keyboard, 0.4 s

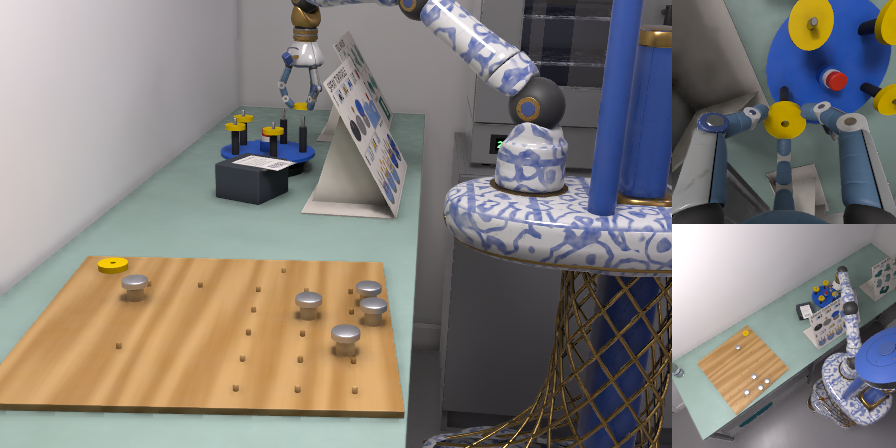R -70 359 2010, -1 100 -1, -57 0 82, 42, tips 0 -28 146, 25 15 147, -26 15 146. Base. Camera 530, 1 32 95, 100 -2 0

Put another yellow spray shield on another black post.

> f5 x15
